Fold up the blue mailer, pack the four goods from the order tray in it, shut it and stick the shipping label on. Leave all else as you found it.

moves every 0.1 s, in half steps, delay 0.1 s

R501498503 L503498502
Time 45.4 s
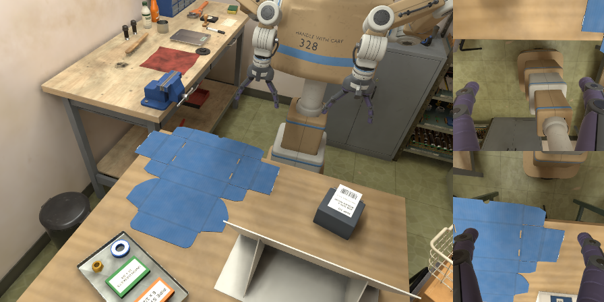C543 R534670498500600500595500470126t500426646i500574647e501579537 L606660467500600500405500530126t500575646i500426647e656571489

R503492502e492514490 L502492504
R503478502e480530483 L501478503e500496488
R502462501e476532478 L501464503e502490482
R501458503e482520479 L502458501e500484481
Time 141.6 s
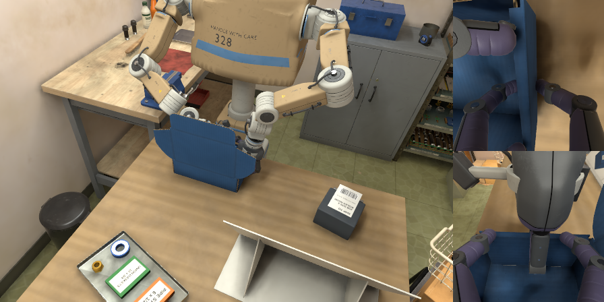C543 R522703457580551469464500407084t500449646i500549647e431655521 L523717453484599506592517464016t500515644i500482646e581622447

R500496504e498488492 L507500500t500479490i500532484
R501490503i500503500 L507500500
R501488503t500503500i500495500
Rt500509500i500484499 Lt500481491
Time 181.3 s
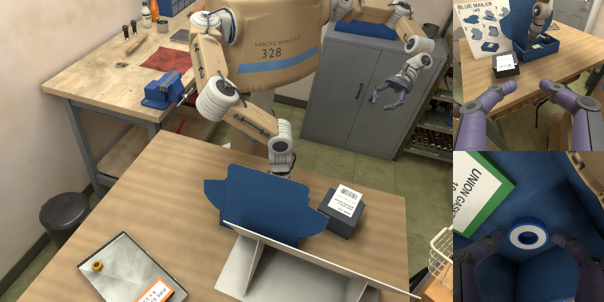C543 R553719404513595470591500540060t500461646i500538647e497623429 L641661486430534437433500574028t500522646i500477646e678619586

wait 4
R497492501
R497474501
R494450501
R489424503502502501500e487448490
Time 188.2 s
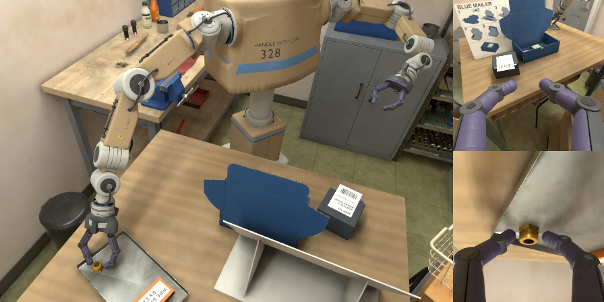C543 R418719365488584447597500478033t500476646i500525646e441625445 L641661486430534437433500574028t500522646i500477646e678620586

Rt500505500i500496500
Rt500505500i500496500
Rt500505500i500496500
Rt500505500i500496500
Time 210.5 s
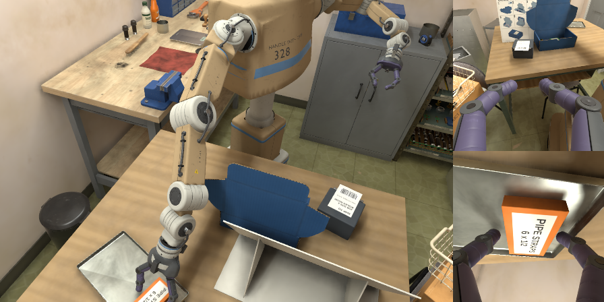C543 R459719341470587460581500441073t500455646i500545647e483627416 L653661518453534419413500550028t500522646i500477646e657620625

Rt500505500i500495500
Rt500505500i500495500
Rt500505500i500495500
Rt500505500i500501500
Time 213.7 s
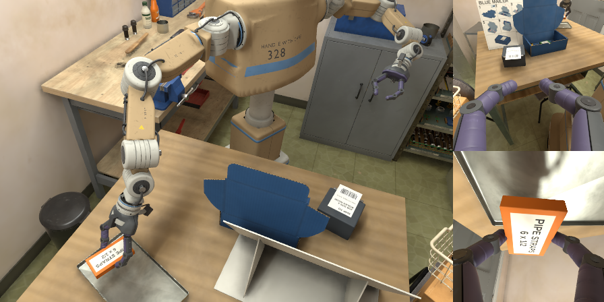C543 R431702362464587465570500429054t500465646i500536646e446613435 L648661501441534427422500563028t500522646i500477646e671620603

B499500453
B499500468
hold
hold
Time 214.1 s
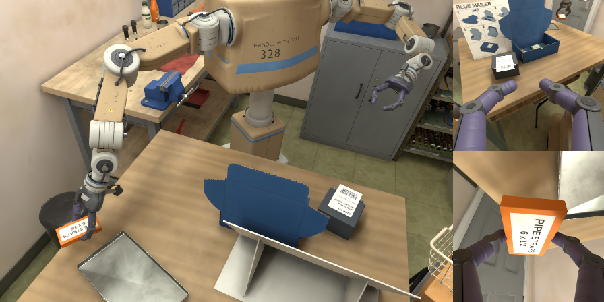C543 R403702383459587471558500418054t500465646i500536646e432613450 L640661484429534438434500575028t500522646i500477646e678620584

hold
hold
hold
R512496507501496498500 B500500500
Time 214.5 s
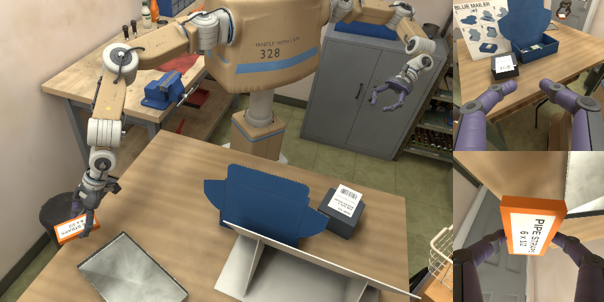C543 R402702384459587472557500418054t500465646i500536646e432613451 L640661484429534438434500575028t500522646i500477646e678620584

R526496511502492497500
R549496519505488496500
R570496524506482494500
R588496529507476493500
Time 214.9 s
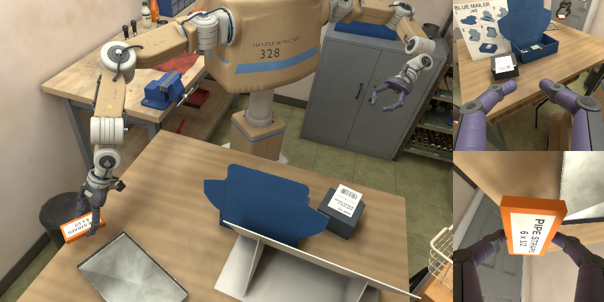C543 R406702385461588471560500420054t500465646i500536646e430612453 L639661484429534438434500575028t500522646i500477646e678620584

R597498534509474489500
R603498535512472489500
R602498537512472489500
R601496542514472490500
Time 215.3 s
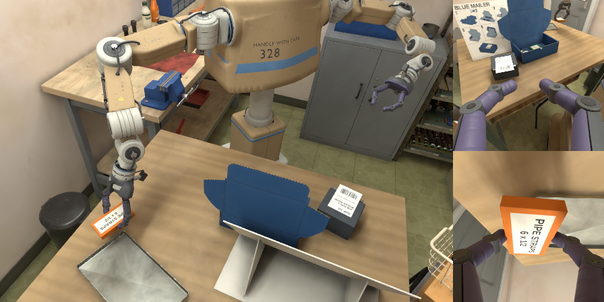C543 R428703392473592471575501434054t500465646i500536646e428611456 L640661484429534438434500575028t500522646i500477646e678620584

R598496547516472489500
R595494552519470488500
R592494557519470488500
R591492559518470490500
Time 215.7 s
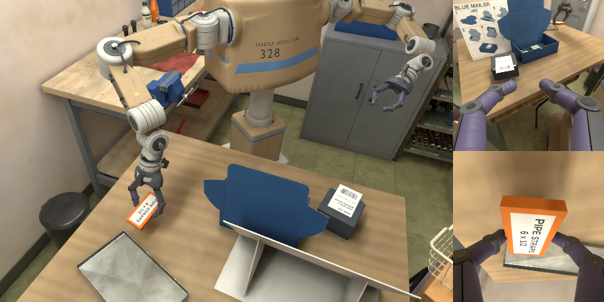C543 R447703400484596475586501449054t500465646i500536646e428611455 L640661484429534438434500575028t500522646i500477646e678620584

R590490563517470492500
R586486565515468495500e520494475
R583482568511468497500e521490473
R581480560506472499500
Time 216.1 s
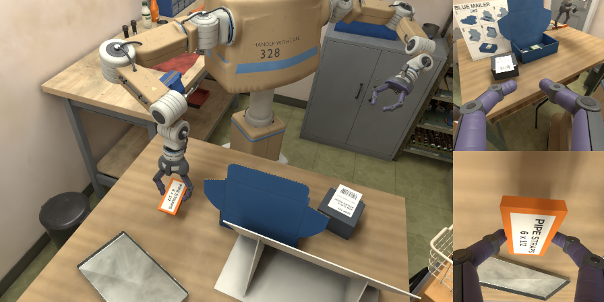C543 R468701414495599486596501473054t500465646i500536646e431610451 L640661484429534438434500575028t500522646i500477646e678620584

R585478553501474498500
R589476534494482499500
R597476515488490500500e583480438 Le499504497
R599480496485496502500e613462431
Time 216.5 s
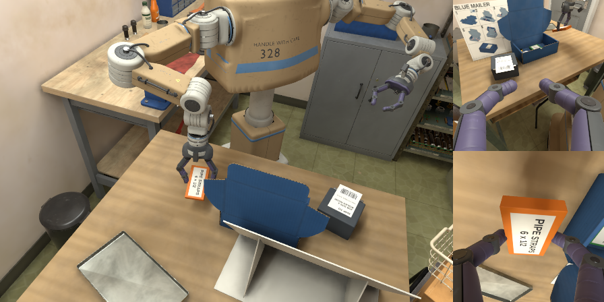C543 R487697424499599484600500490054t500465646i500536646e440609443 L640661484429534438434500575028t500522646i500477646e678620584

R603484479480504502500e633454437
R601492471477510502500e647462450 Le502498497
R598500467477512502500e650474466
R595510465477514502500e650494482
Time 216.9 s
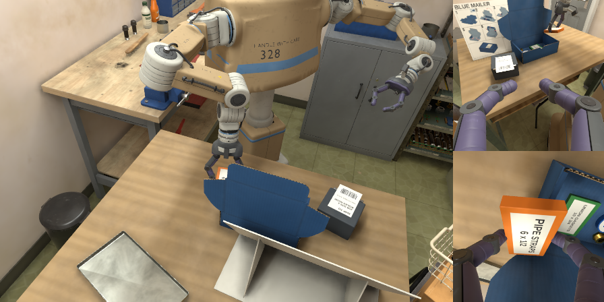C543 R508694420496596471599501488054t500465646i500536646e467601430 L640661484429534438434499575028t500522646i500477646e678620584

R585522466477516502500e628528495
R569540472480514502500
R550558479483512501500
R530570486487510502500
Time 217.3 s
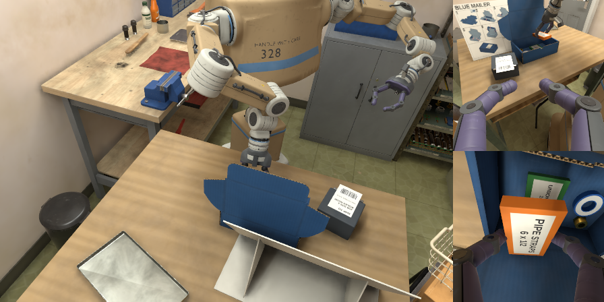C543 R527700412489590457597501477054t500465646i500536646e495605428 L640661484429534438434500575028t500522646i500477646e678620584

R514568492493506500500
R501554498
R494538501
R495522504
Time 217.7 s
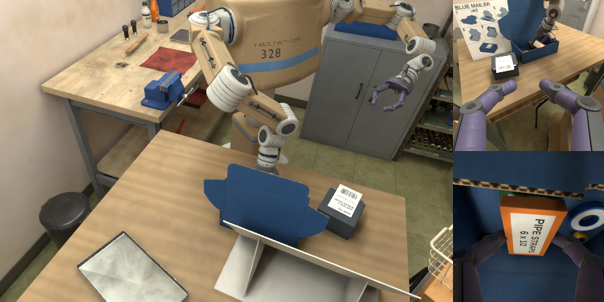C543 R532712409486587452596500472054t500465646i500536646e505617431 L640661484429534438434500575028t500522646i500477646e678620584

R496510502
hold
hold
hold
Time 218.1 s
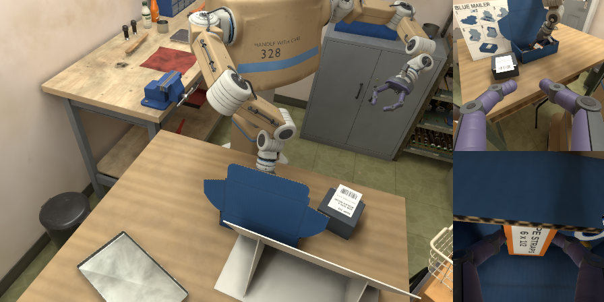C543 R532717409486587452596500473054t500465646i500536646e505619431 L640661484429534438434500575028t500522646i500477646e678620584

Rt500515497i500479496
Rt500505499i500493499
Rt500499500i500501500
Rt500497500i500503500
Rt500495500i500504500
Rt500492500i500507500
Ri500505500
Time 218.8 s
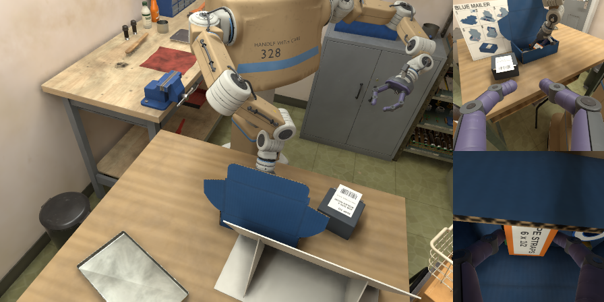C543 R532717409486587452596500473061t500462646i500539646e504619431 L640661484429534438434500575028t500522646i500477646e678620584

Rt500496500i500502500
Rt500499500
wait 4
R496500500
hold
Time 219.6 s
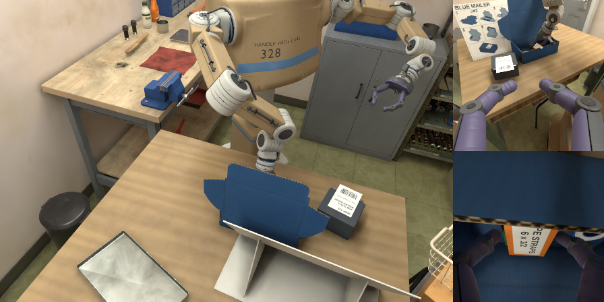C543 R532717409487587452596500473071t500456646i500543646e504619431 L640661484429534438434500575028t500522646i500477646e678620584

hold
R496498502
hold
R497496501
R497488501e492506502 L497488501e498502496
R497472501e478510501 L497472501e498494496
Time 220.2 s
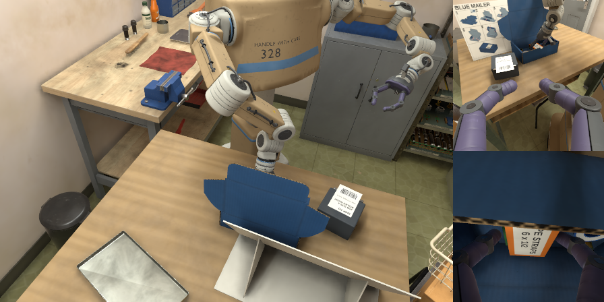C543 R532717409487587452596500473071t500456646i500543646e504619431 L640661484429534438434500575028t500522646i500477646e678620584

R496458502e473506502 L496458502e497484498
R496448502e475498503 L494446501e497478498
R497452501e484490507 L494450501e498476496
R497458501e489488507 L496456502e497476493
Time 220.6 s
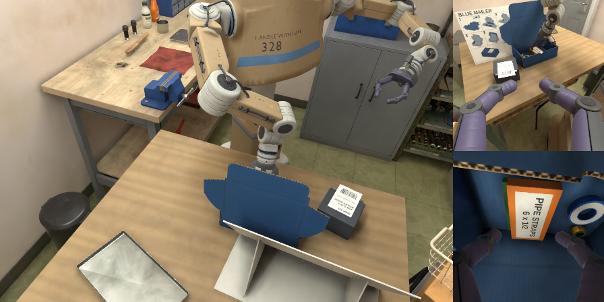C543 R531708409487587452596500473071t500456646i500543646e498620431 L640651484429534438434500575028t500522646i500477646e678616584

R497458501e493482507 L499456502e497474493
R496456502e498470503 L497456501e497476493
R496464502e501470503 L494464501e495484492
R497480501e502480504 L496480502e494494491
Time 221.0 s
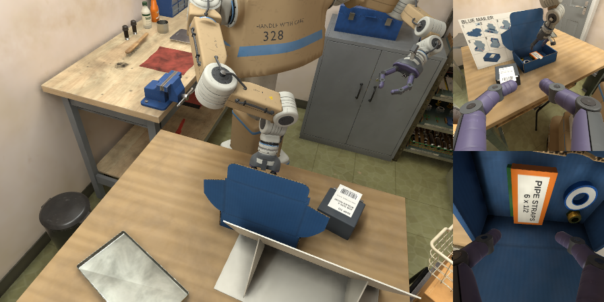C543 R532700409486587452596500473071t500456646i500543646e496615432 L640644484429534438434500575028t500522646i500477646e677610584

Le496504491
hold
hold
L494494501
